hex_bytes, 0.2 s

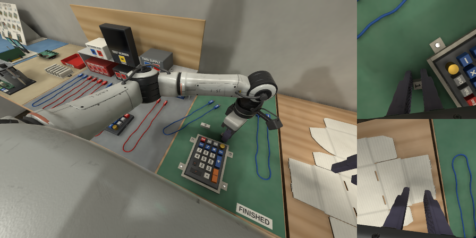R 443 331 79, 0 100 0, -71 0 70, 30. L 205 446 251, 0 100 0, -76 0 -65, 17. Base. Head 25 52. Camera 459, 0 79 62, 100 0 0

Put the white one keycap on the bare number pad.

800800800800800800C378008007737FC7FE81AFFF800800800800800
